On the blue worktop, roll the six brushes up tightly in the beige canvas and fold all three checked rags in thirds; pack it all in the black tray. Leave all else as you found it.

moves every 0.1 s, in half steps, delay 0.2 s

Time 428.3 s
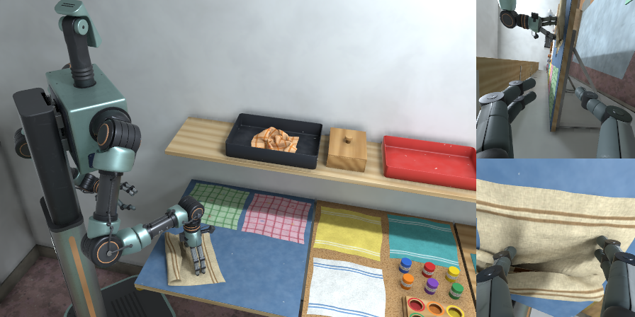C534 R463793520500600500547500412125t500428646i512570646m488571647e403728469 L393789595591508460488599493061t500540646i512461647m488461647e303718594

R500502500500464500500t500499500m500499500
R501502502500464500500
R501502502500464500500i500499500
R503502501500464500500
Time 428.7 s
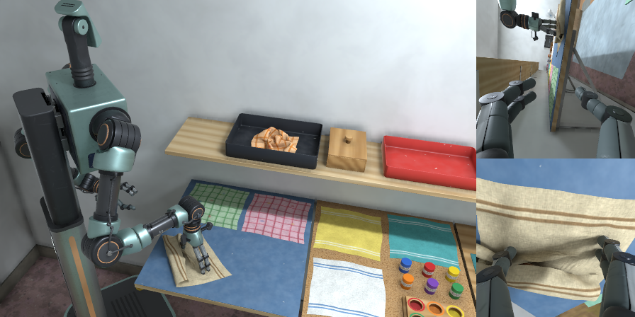C534 R463793520500600500569500427126t500428645i512572647m488571647e403728469 L393789595591508460488599493061t500540646i512461647m488461647e303718594

R500502500501464502500t500501500m500501499
R500502500501462502500
R500502500500462500500
R500502500500464500500m500501500
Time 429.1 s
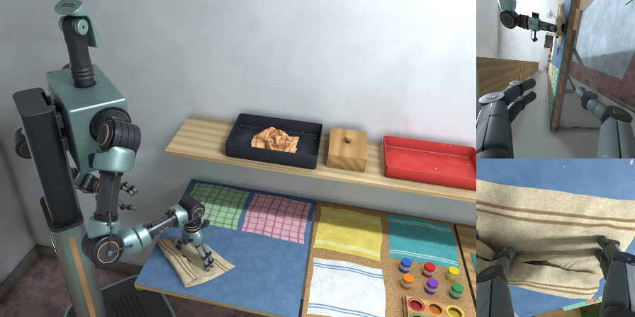C534 R463793520500600500585500448126t500427645i512572647m488571647e403728469 L393789595591508460488599493061t500540646i512461647m488461647e303718594

R500500500500464500500
R500500500500464500500m500501500
R500502500500462500500m500501500
R500502500500462500500t500500501
